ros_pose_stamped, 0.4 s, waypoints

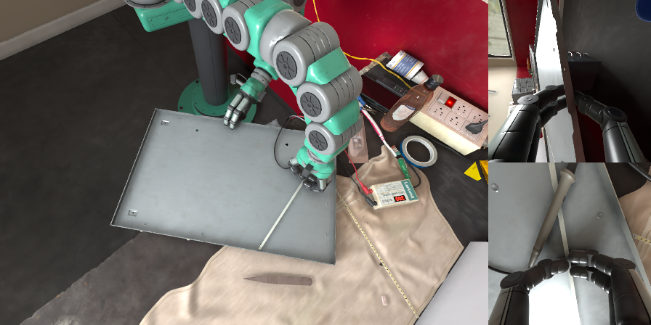R 867 -71 767, 9 -2 -100, 92 38 7, 0, tips 0 -9 129, 12 6 130, -12 7 131. L 609 -173 770, 38 -80 -46, -19 42 -89, 1, tips 0 11 145, 12 -7 146, -12 -7 146. Camera 978 -338 1395, -34 20 -92, 46 89 2
right_pose: {position: {x: 0.8668, y: -0.0713, z: 0.7675}, orientation: {x: 0.559, y: 0.828, z: 0.015, w: 0.041}}
right_gripper: {position: 0.0000}
right_thumb: {thumb_x: 0.0000, thumb_y: -0.0094, thumb_z: 0.1289}
right_index: {index_x: 0.0115, index_y: 0.0062, index_z: 0.1301}
right_middle: {middle_x: -0.0115, middle_y: 0.0072, middle_z: 0.1308}
left_pose: {position: {x: 0.6094, y: -0.1729, z: 0.7698}, orientation: {x: -0.185, y: 0.834, z: -0.507, w: 0.113}}
left_gripper: {position: 0.0008}
left_thumb: {thumb_x: 0.0000, thumb_y: 0.0108, thumb_z: 0.1448}
left_index: {index_x: 0.0115, index_y: -0.0072, index_z: 0.1462}
left_middle: {middle_x: -0.0115, middle_y: -0.0070, middle_z: 0.1463}

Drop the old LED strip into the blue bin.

right_pose: {position: {x: 0.8718, y: -0.1158, z: 0.7685}, orientation: {x: 0.663, y: 0.747, z: 0.013, w: 0.048}}
right_thumb: {thumb_x: 0.0000, thumb_y: -0.0068, thumb_z: 0.1277}
right_index: {index_x: 0.0115, index_y: 0.0054, index_z: 0.1291}
right_middle: {middle_x: -0.0115, middle_y: 0.0029, middle_z: 0.1281}
left_pose: {position: {x: 0.6092, y: -0.1730, z: 0.7705}, orientation: {x: -0.185, y: 0.835, z: -0.506, w: 0.113}}
left_gripper: {position: 0.0000}
left_thumb: {thumb_x: 0.0000, thumb_y: -0.0029, thumb_z: 0.1379}
left_index: {index_x: 0.0115, index_y: -0.0029, index_z: 0.1448}
left_middle: {middle_x: -0.0115, middle_y: -0.0009, middle_z: 0.1442}
